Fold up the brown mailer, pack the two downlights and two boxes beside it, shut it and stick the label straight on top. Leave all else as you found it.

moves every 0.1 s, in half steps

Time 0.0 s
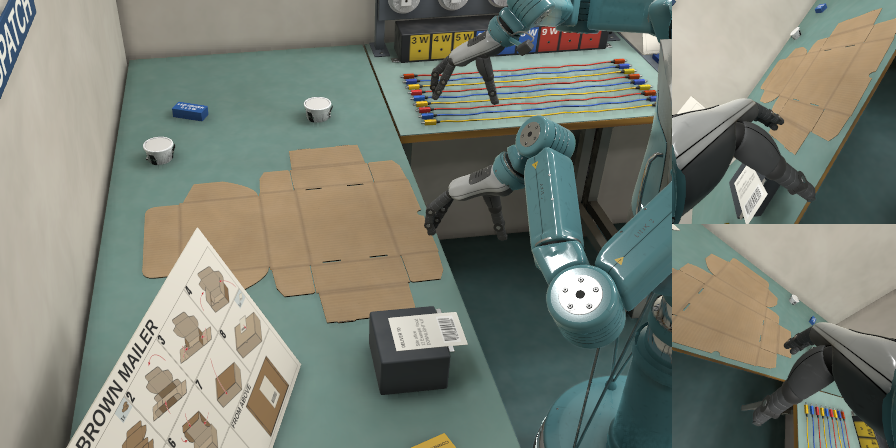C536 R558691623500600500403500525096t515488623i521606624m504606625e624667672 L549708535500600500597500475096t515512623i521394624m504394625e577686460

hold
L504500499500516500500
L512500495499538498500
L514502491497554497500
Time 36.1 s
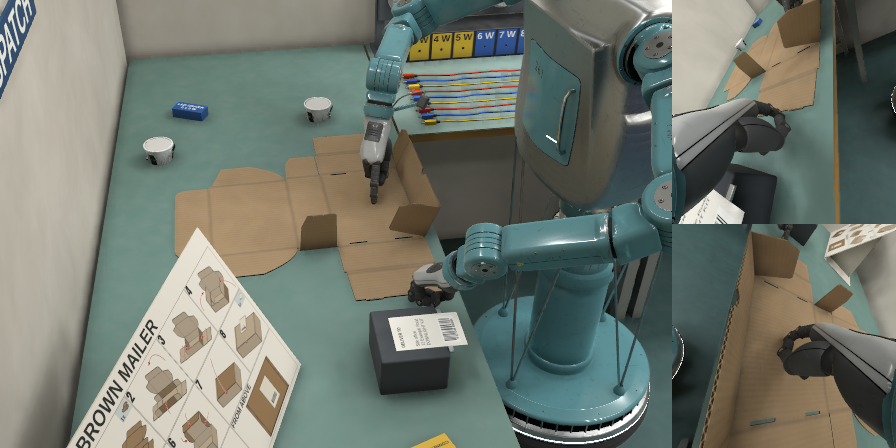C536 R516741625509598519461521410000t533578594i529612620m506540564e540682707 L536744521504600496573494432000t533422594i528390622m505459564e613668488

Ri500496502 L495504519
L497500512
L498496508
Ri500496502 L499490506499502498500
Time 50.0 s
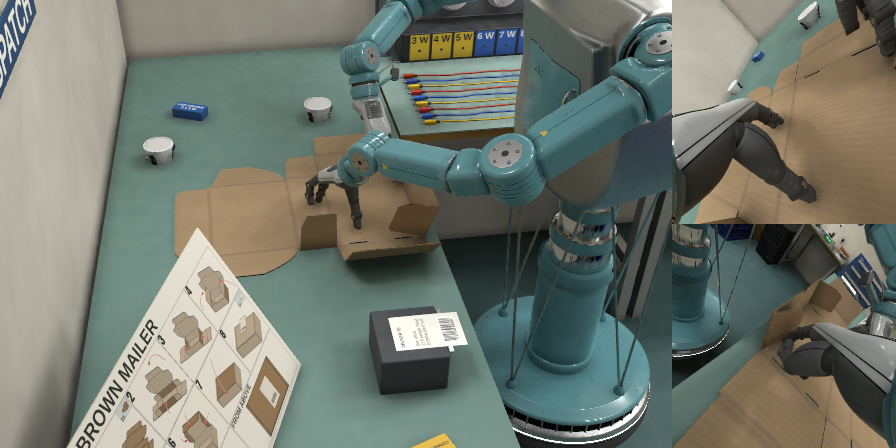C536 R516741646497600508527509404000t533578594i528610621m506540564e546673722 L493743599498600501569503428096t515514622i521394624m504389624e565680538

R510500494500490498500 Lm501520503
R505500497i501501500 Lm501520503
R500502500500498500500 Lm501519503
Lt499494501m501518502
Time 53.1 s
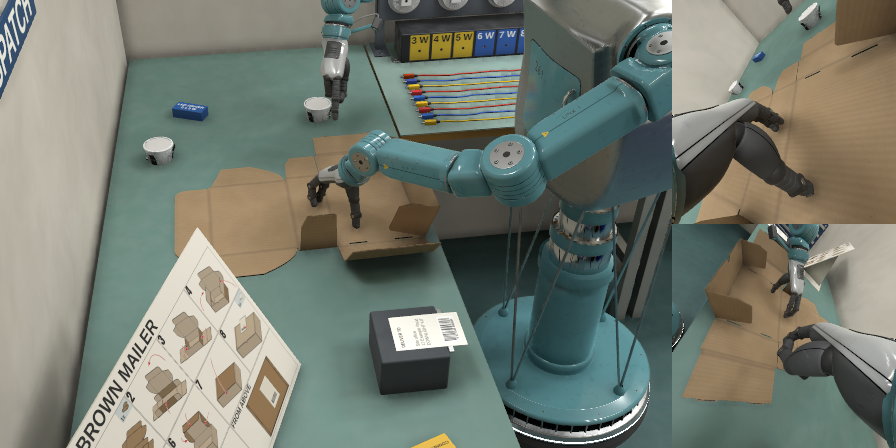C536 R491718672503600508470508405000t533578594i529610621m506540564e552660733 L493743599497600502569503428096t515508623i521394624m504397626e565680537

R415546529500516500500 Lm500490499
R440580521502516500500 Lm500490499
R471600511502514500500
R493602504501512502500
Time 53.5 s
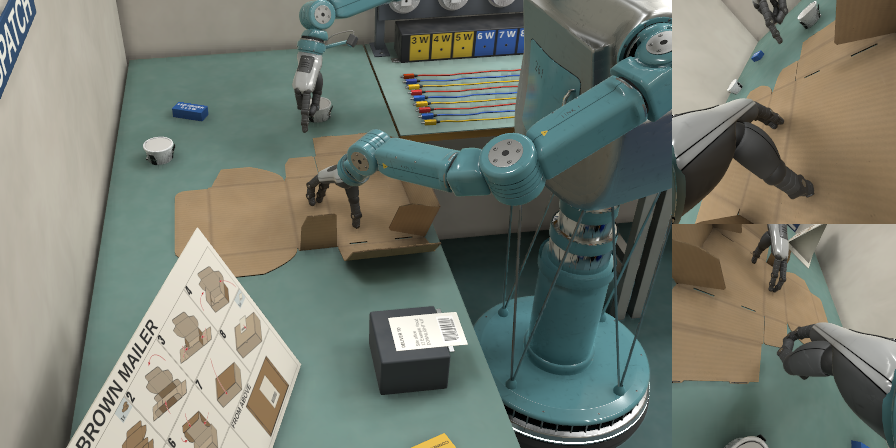C536 R478731677505600507459509409000t533578594i529610621m506540564e546667726 L493743599498600501569502428096t515509623i521394624m505390625e565680538

R502584500501508502500 Lt501498501m499497500
R500558498 Lm499499500
R498530500 Lm499500501
R498512500
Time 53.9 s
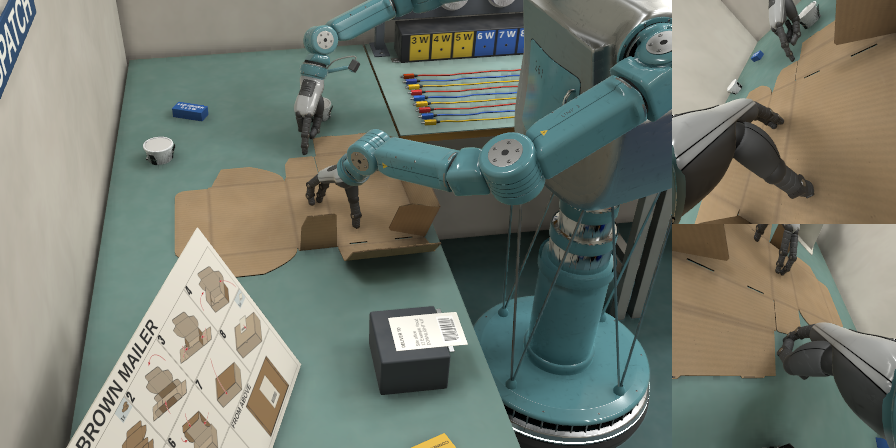C536 R479743677504600508456508411000t533578594i529610621m506540564e547672723 L493743599498600501569502428096t515509623i521394624m504390625e565680538

Lm500501501
hold
Ri499499501 Lm500502501
R499506494 Lm500503501
R502506482 Lt502498500
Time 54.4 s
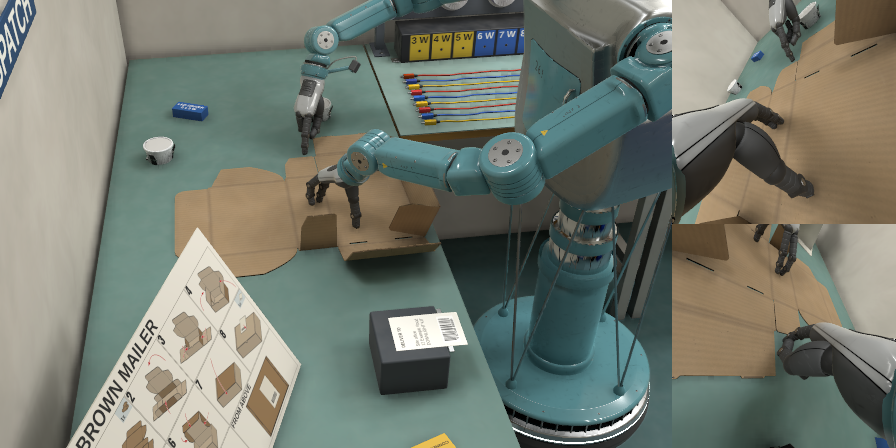C536 R479743677503600507456508411000t533578594i529609622m506540564e547672724 L493743599498600501569502427096t515509623i521394624m504390625e565680538

R504506474 Lm500504501
R504506474 Lm500505501
R502504482 Lm500506502
R503504488i502502499
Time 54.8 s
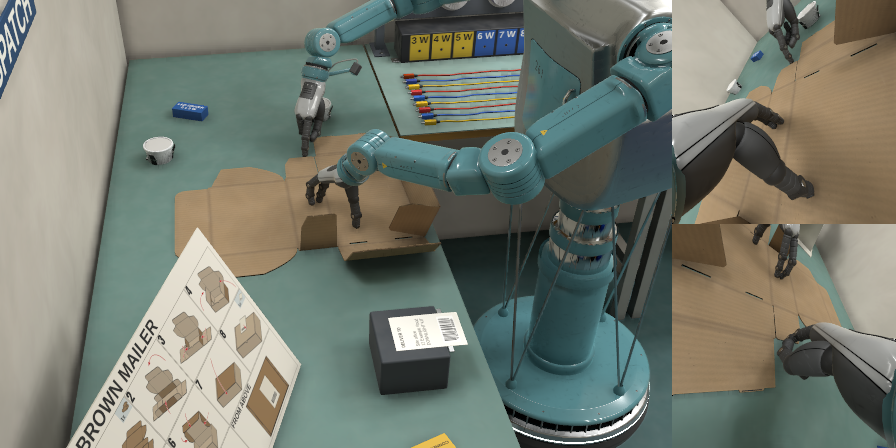C536 R479743673503600507455508411000t533578594i526606623m506540564e546673723 L493743599498600501569502427096t515510623i521394624m504390624e565680538

R502498492e496490501 Lm500507502
R502490492i504504498 Lm500507502
R500478490i504505498 Lt503497501m500508502
R503470488i504506498
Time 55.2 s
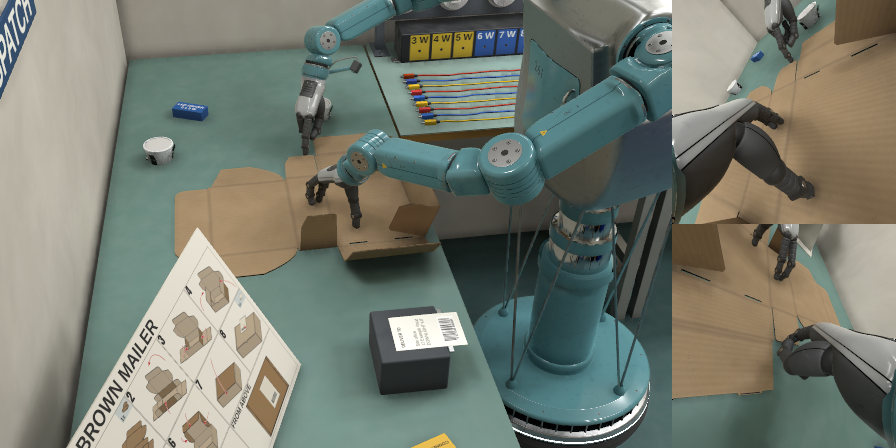C536 R479741673503600508455509411000t533578594i527604623m506540564e546671723 L493743599498600501569502427096t515510622i521394624m504391624e565680538

R502462484i505508497 Lm500509502
R504460476 Lm500509503
R505458468i505509497
R508460459 Lm500510503
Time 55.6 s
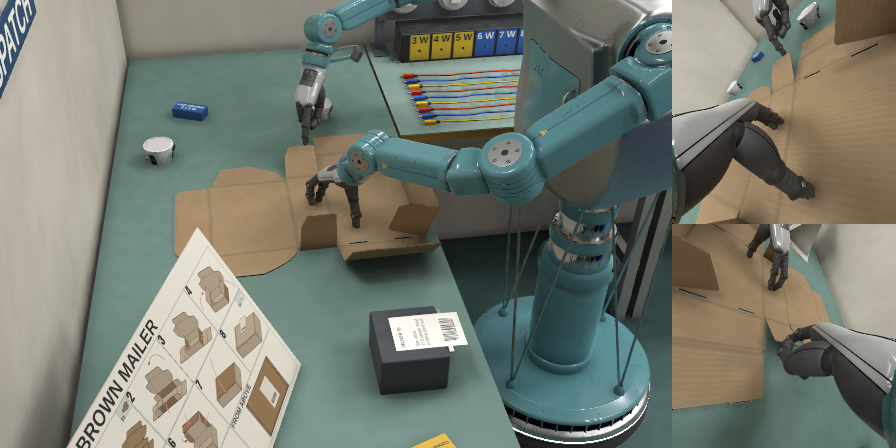C536 R480732670503600508455509411000t533578594i527603623m506540564e545668725 L493743599498600501569502427096t515511622i521394624m504391625e565680538

R510466451i505511496
R512476443i506512496
R513488437i506513495 Lm501511502
R512502433i506513495
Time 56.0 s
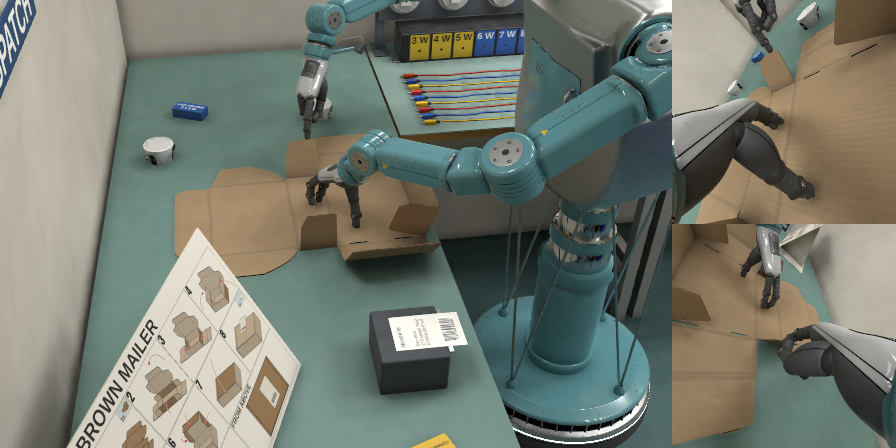C536 R481723659502600506455506411000t533578594i531608622m506540564e543666723 L493743599498600501569502427096t515510622i521394624m504391625e565680538

R511520435i503511494 Lm501512502
R508528440i501504498
R509534445i499503499 Lm500513502
R508540448i497500500e483514467
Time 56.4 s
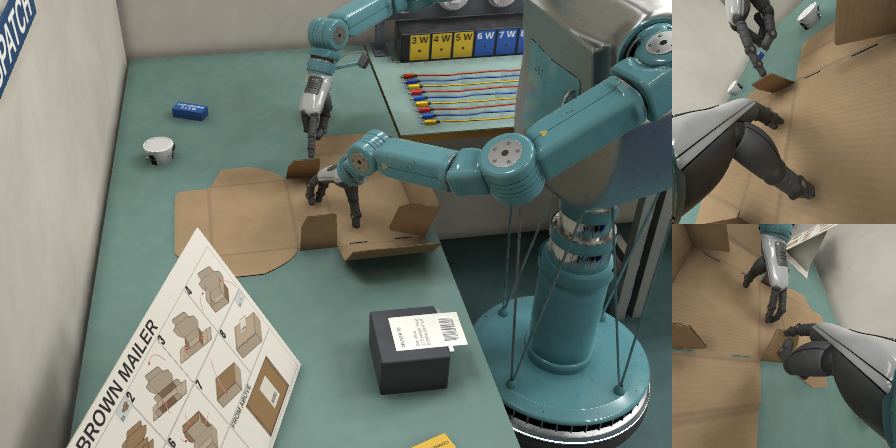C536 R483728646504600507456508410000t533578594i536622615m506540564e539670716 L493743599498600501569502427096t516511622i521394624m504392625e565680538

R506544456i496498501
R504544464i497496502 Lm501513502
R503546470i496496502 Lm501514502
R501546478i496495503
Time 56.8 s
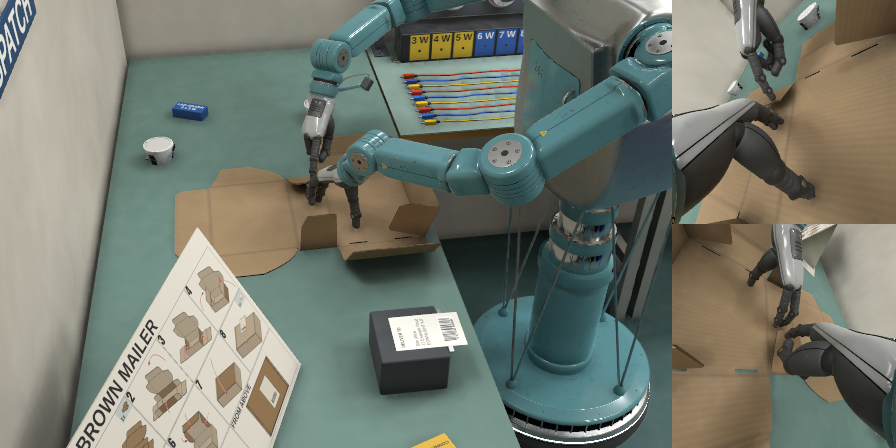C536 R485737638504600508456509411000t533578594i531619617m506540564e537674710 L493743599498600501569503427096t516511622i521394624m504392625e565680538

R501536486i497495503
R499520496i498495503 Lm500515502
R500510500i498493503 Lt502496501
Ri498492503
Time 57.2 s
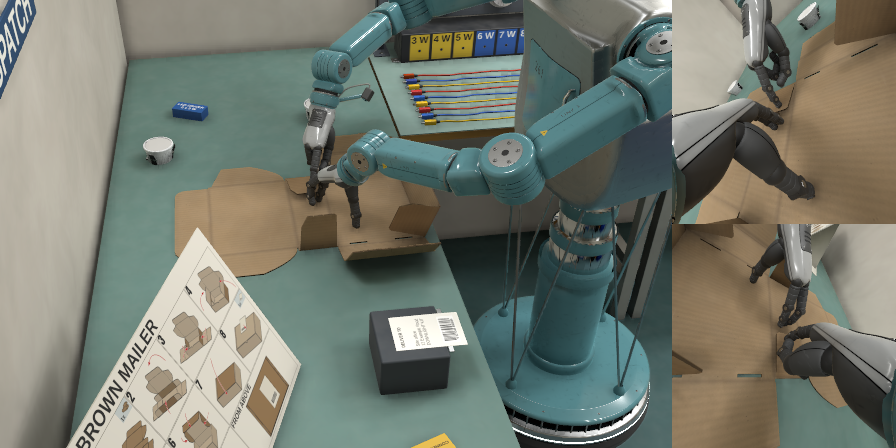C536 R485741636503600506456507410000t533578594i529614620m506540564e537676708 L493743599498600501569503427096t515511622i521394624m504394625e565680538

Ri499492503
R499498504i499491503
R500474508i499491503
R497444512i500493503
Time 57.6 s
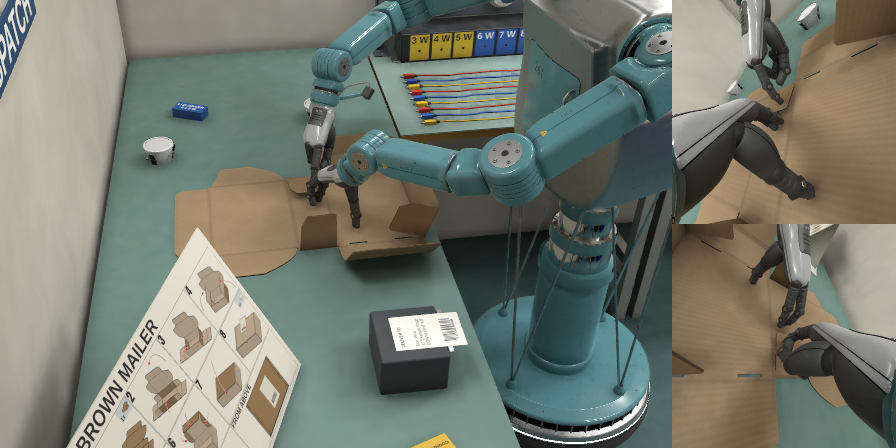C536 R485738637504600507456508411000t533578594i527606622m506540564e537675709 L493743600498600501568503427096t515511622i521394624m504395625e565680538

R495420511
R490422514493508494500i501502499 L522516495m500511503
R485450519479522483500i501505498 L547490503e510492465
R479478526469532476500i501505498 L573476513e516490452
